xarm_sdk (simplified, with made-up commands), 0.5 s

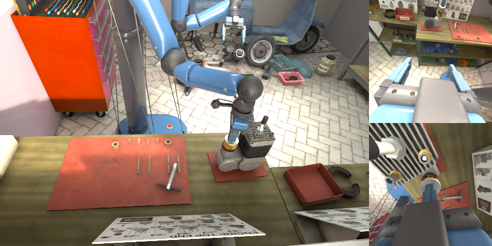R 595 -383 197, 1 0 -100, 28 -96 0, 0. L 407 190 278, 33 -77 -54, -92 -39 0, 94. Base. Camera 612 -946 803, -24 65 -72, 90 43 8
right.set_servo_cartesian([594.7, -383.3, 196.8, 180.0, -0.4, 16.3])
right.set_gripper_position(0)
left.set_servo_cartesian([406.9, 189.9, 277.9, -179.8, -57.1, -67.2])
left.set_gripper_position(850)
base.move(0.0, 0.0, 0.0)

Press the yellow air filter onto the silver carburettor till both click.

right.set_servo_cartesian([594.8, -382.8, 176.8, 180.1, -0.4, 16.3])
left.set_servo_cartesian([403.3, 191.7, 277.1, -179.5, -57.3, -67.4])
base.move(-0.1, 0.0, 0.0)
